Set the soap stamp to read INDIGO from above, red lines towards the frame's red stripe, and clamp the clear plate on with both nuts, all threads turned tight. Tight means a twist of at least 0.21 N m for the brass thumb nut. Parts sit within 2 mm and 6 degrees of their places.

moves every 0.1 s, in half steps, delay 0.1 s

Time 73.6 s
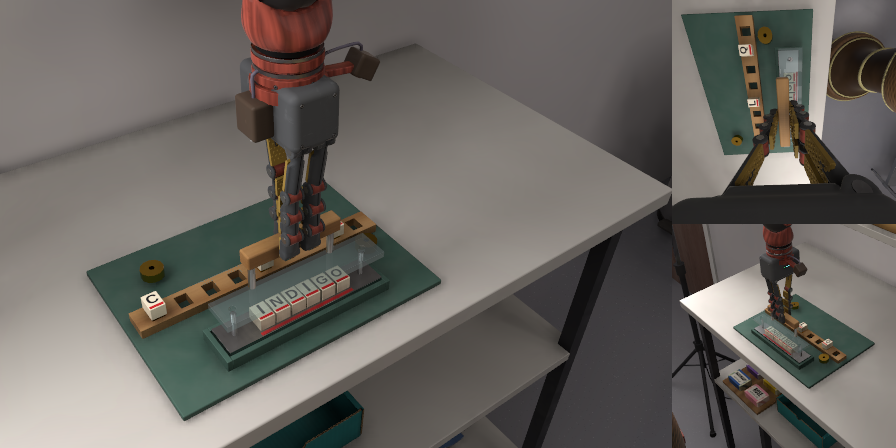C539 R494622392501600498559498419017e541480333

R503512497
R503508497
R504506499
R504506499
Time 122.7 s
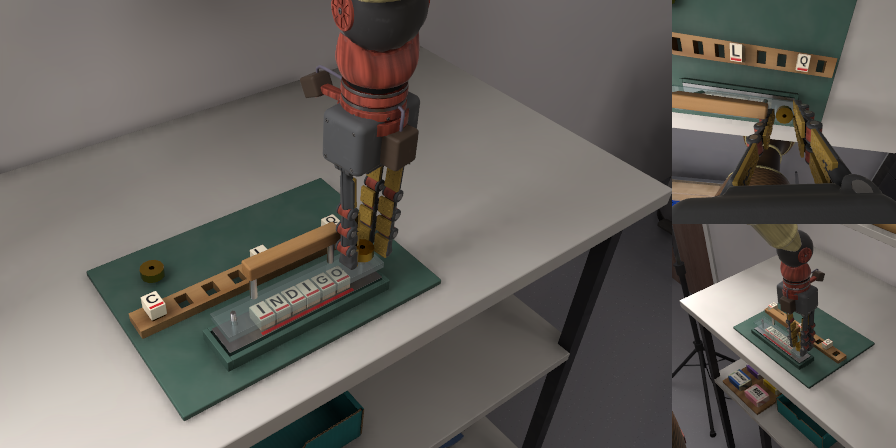C539 R514634401500600500569500572033e548485341

hold
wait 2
R501486499
R501474499
R501452499
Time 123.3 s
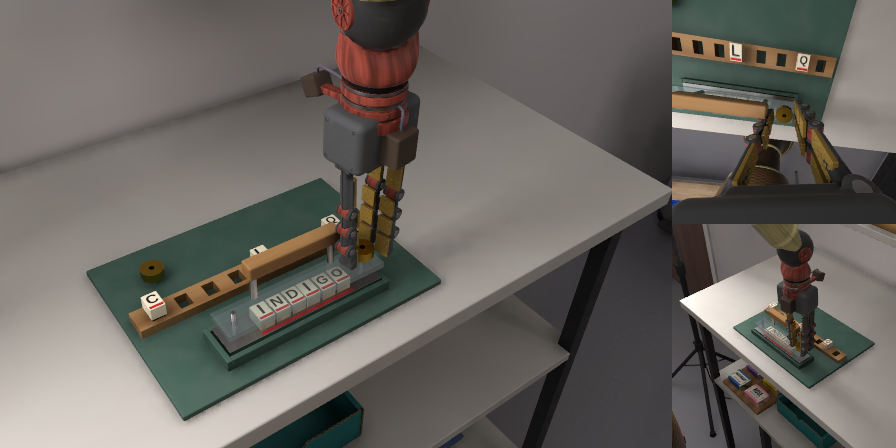C539 R514634401500600500569500572033e548484341

R503440497500500500506
R497438500
R489450500500496500500
R465470501500490500500
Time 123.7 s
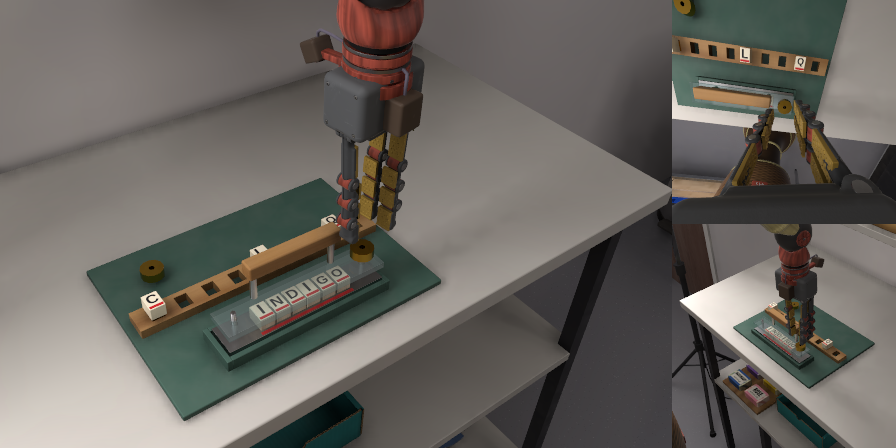C539 R513623401500600501569500572033e551479336

R442486501499484499500
R417496501499478499500
R402498501499474501500
R397498498500474503500
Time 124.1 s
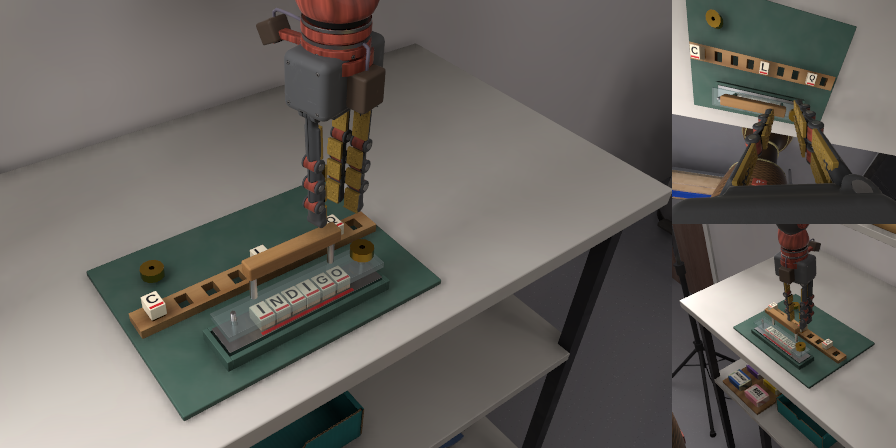C539 R502619402501600500561499579034e545480336

R395496500500474503500
R395494500501472501500
R397498501500472500500
R397500501500472503500
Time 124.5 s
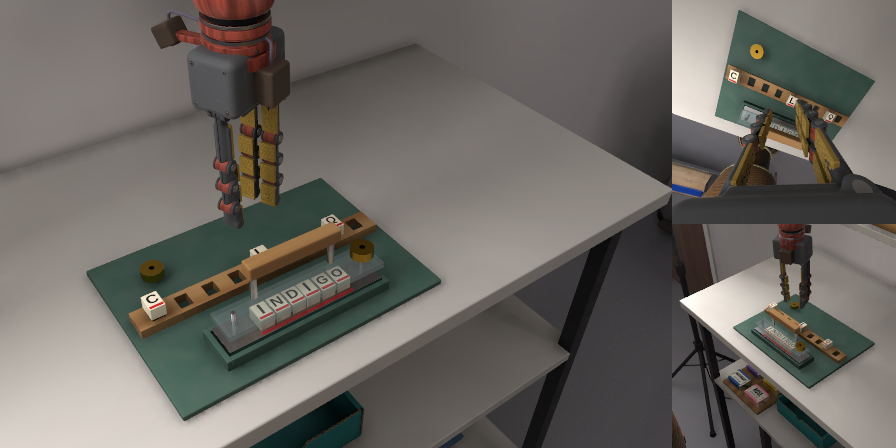C539 R479619402501600500544500590039e534485338

R400508501500474503500
R418526500500478503500
R441546500500484503500
R467560501500490503500
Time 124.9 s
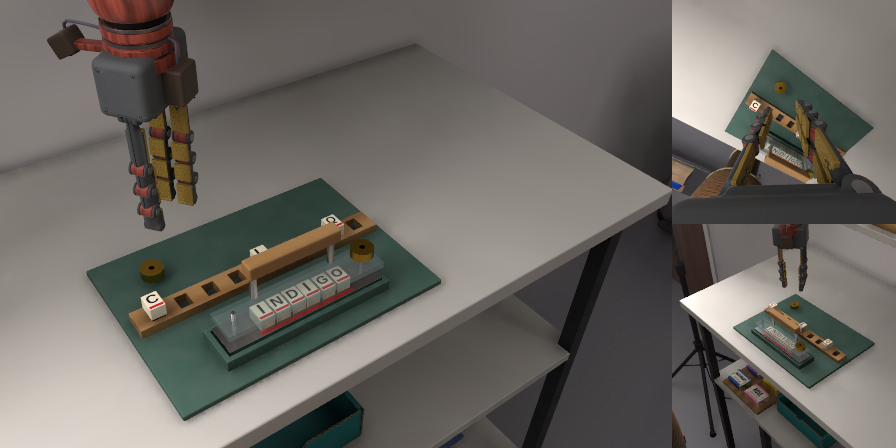C539 R458622402501600500527500596039e522494341

R486560500
R501546499
R504528499
R503510500
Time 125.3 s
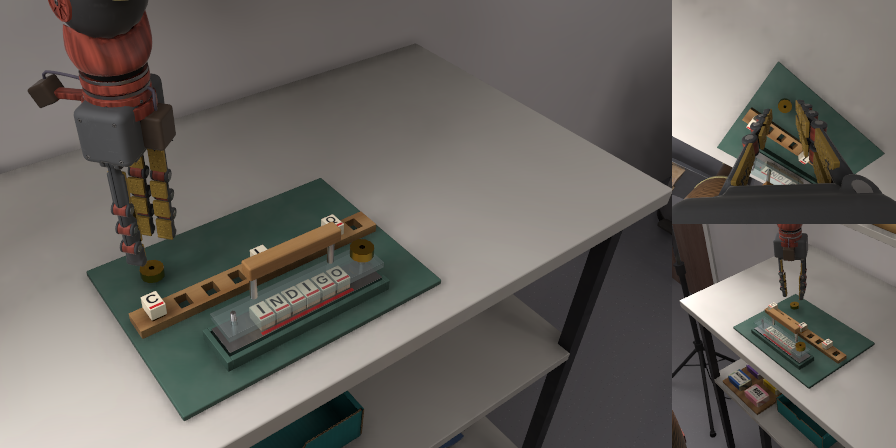C539 R453635402501600499522500597039e516502344

hold
hold
hold
hold
R504496499
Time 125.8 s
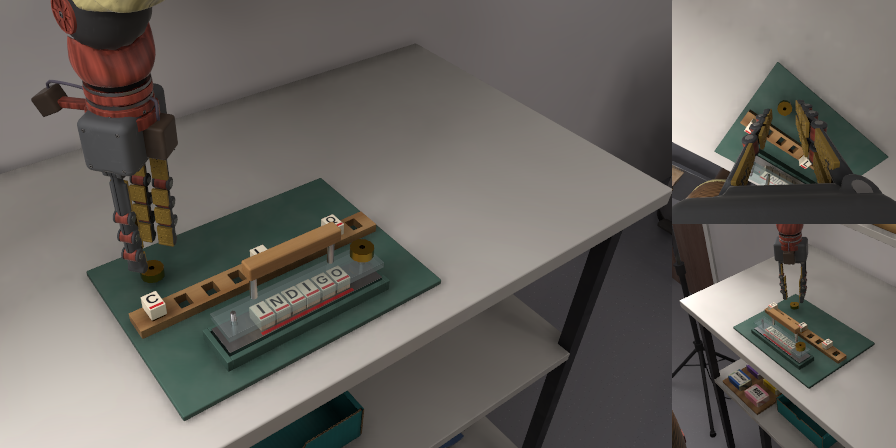C539 R453636402500600500523500597039e516503345

hold
R506496500
hold
R504496499
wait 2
R503502500
